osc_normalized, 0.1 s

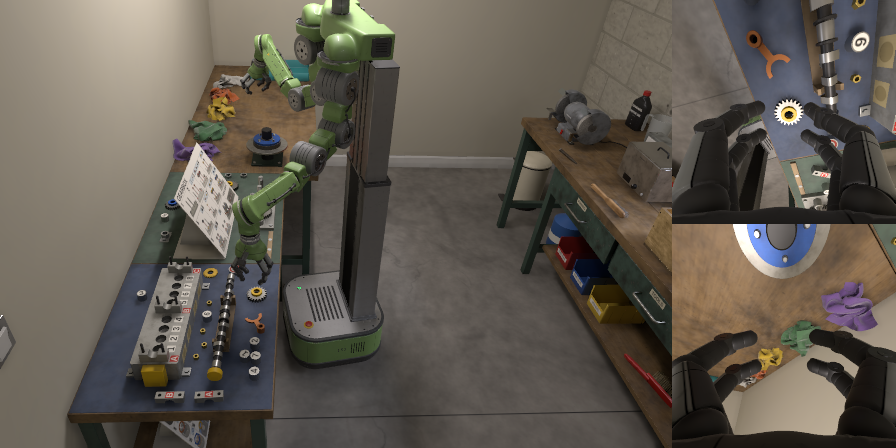R 281 -568 1130, 17 -33 -93, 88 47 0, 52, tips 19 -34 134, 18 34 133, -18 34 134, -18 -34 134. L 409 518 942, -1 -3 -100, 90 -45 0, 42, tips 18 29 147, 18 -29 147, -18 -29 147, -18 29 147. Base. Camera 482 1741 2023, -22 -78 -58, -97 23 5

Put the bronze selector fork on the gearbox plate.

[0.000, 0.002, 0.001, 0.000, 0.000, 0.000, 0.17, 0.000, 0.000, 0.000, 0.000, 0.000, 0.000, 0.000, 0.000, 0.000, 0.000, 0.000, 0.000, -0.030, 0.139, -0.062, 0.006, 0.003, -0.191, 0.33, 0.000, 0.000, 0.000, 0.000, 0.000, 0.000, 0.000, 0.000, 0.000, 0.000, 0.000, 0.000, 0.000, 0.000, 0.000]
